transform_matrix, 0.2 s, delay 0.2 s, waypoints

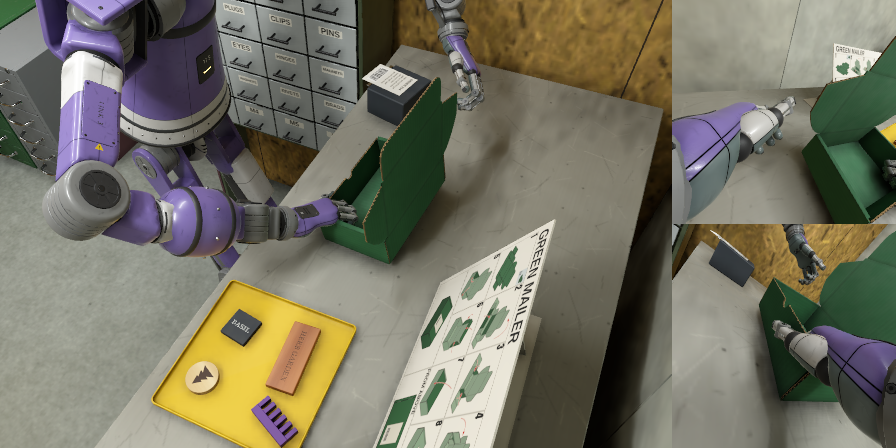R 396 -103 6, 23 27 -93, 46 81 35, 0, tips 64 96 80, 23 65 96, 5 67 101, -12 63 96. L 489 221 151, -16 -70 -70, -98 18 5, 0, tips 64 -96 80, 23 -81 104, 5 -84 111, -13 -78 105. Base. Camera 799 -704 914, -35 53 -77, 87 50 -5
right matrix: -0.858 0.460 0.230 0.396 0.510 0.815 0.275 -0.103 -0.061 0.353 -0.934 0.006; gripper: 0.000; thumb: 0.064 0.096 0.080; index: 0.023 0.065 0.096; middle: 0.005 0.067 0.101; ring: -0.012 0.063 0.096
left matrix: -0.097 -0.982 -0.162 0.489 -0.695 0.184 -0.695 0.221 0.712 0.045 -0.700 0.151; gripper: 0.000; thumb: 0.064 -0.096 0.080; index: 0.023 -0.081 0.104; middle: 0.005 -0.084 0.111; ring: -0.013 -0.078 0.105
base: 0.000 0.000 0.000

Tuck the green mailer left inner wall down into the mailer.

right matrix: -0.861 0.461 0.215 0.393 0.506 0.816 0.279 -0.101 -0.047 0.349 -0.936 -0.004; index: 0.023 0.075 0.103; middle: 0.005 0.076 0.107; ring: -0.013 0.071 0.102
left matrix: -0.102 -0.981 -0.164 0.489 -0.697 0.188 -0.692 0.220 0.710 0.043 -0.703 0.150; index: 0.023 -0.081 0.105
